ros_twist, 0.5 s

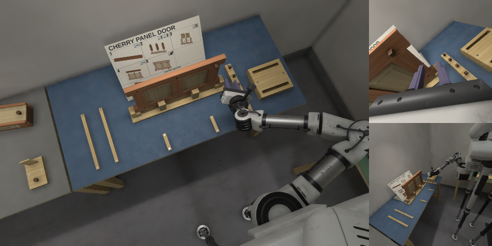R 745 -116 208, 85 -22 -48, -38 -88 -27, 30. Base. Camera 371 227 1228, 26 -10 -96, -35 -94 0

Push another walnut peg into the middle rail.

twist: {linear: {x: -0.045, y: -0.081, z: -0.112}, angular: {x: 0.68, y: 0.70, z: -0.69}}
gripper: {position: 0.030}
cmd_vel: {linear: {x: 0.000, y: 0.000}, angular: {z: 0.000}}
